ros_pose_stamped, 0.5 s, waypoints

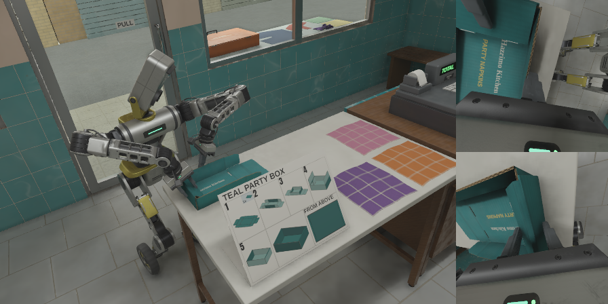R 451 -55 888, 5 35 -93, -13 -93 -36, 43. L 367 65 904, -5 -34 -94, -99 14 0, 0. Base. Camera 1429 -540 1732, -69 49 -54, 63 77 -10
right_pose: {position: {x: 0.4514, y: -0.0547, z: 0.8878}, orientation: {x: -0.981, y: 0.067, z: -0.012, w: 0.181}}
right_gripper: {position: 0.0433}
left_pose: {position: {x: 0.3675, y: 0.0655, z: 0.9044}, orientation: {x: 0.645, y: -0.744, z: 0.114, w: 0.132}}
left_gripper: {position: 0.0000}
base: {forward: 0.0000, left: 0.0000, turn_left: 0.000}

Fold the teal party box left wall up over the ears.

right_pose: {position: {x: 0.4513, y: -0.0586, z: 0.8809}, orientation: {x: -0.991, y: 0.067, z: -0.009, w: 0.116}}
right_gripper: {position: 0.0272}
left_pose: {position: {x: 0.3678, y: 0.0655, z: 0.9042}, orientation: {x: 0.644, y: -0.744, z: 0.115, w: 0.132}}
